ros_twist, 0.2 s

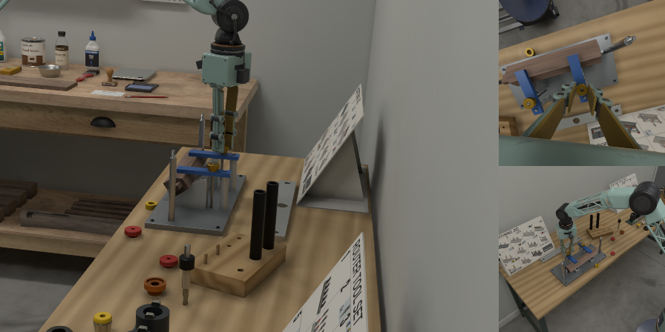R 881 -27 1000, 0 0 -100, 73 68 0, 30. Camera 386 -1909 1558, 28 91 -30, 96 -27 6

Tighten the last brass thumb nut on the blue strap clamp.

twist: {linear: {x: 0.000, y: 0.000, z: 0.000}, angular: {x: 0.00, y: 0.00, z: -1.55}}
gripper: {position: 0.000}
